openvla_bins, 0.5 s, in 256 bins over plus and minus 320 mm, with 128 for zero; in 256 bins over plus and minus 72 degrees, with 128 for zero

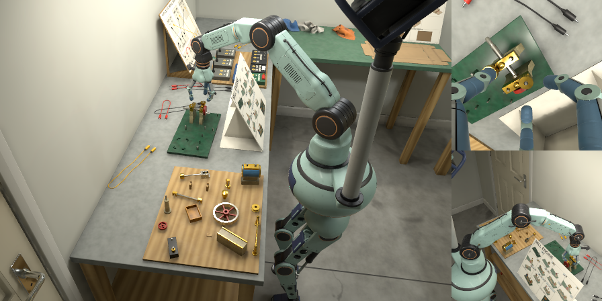R -105 -254 1620, -3 76 65, 95 -18 25, 66, tips 0 -55 148, 30 17 147, -29 16 147. Base. Camera 1853, 3 -76 -65

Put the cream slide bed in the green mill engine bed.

125 130 123 128 126 126 126 128 127 128 128 128 128 128 128 128 128 128 128
